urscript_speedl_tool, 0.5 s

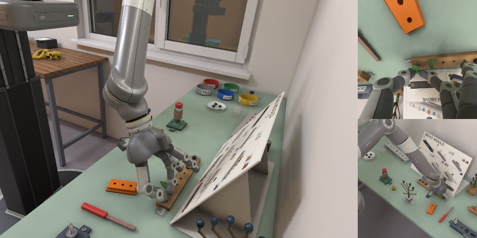R 5 445 450, 40 89 -23, 56 -4 83, 8, tips 0 -17 175, 30 109 169, 0 14 177, -30 109 169. Camera 494, 4 46 89, 100 -9 0

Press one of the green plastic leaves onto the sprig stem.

speedl(in_tool([-0.014, 0.024, -0.149, -0.11, 0.00, -0.21]), a=5)
rq_move(255)
set_thumb([0.000, 0.000, 0.000])
set_index([0.000, 0.001, -0.002])
set_middle([0.000, 0.000, 0.000])
set_ring([0.000, 0.003, -0.002])
